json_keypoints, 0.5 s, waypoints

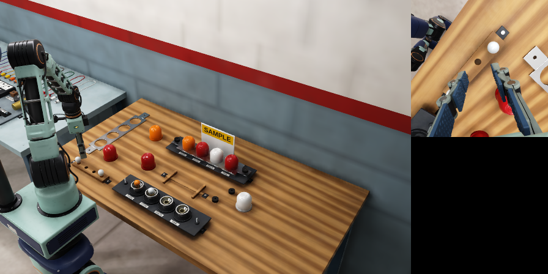R 322 255 108, 0 -1 -100, 56 83 -1, 44. Base. Camera -475 -1001 1190, 65 48 -59, 59 -81 -1
{"arm": {"points": [321.6, 256.6, 227.5, 303.8, 228.6, 107.8, 339.9, 281.9, 107.3]}, "base": [0.0, 0.0, 0.000]}

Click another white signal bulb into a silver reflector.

{"arm": {"points": [318.7, 300.9, 207.6, 303.0, 273.4, 87.5, 335.0, 329.2, 87.8]}, "base": [0.0, -0.1, 0.000]}
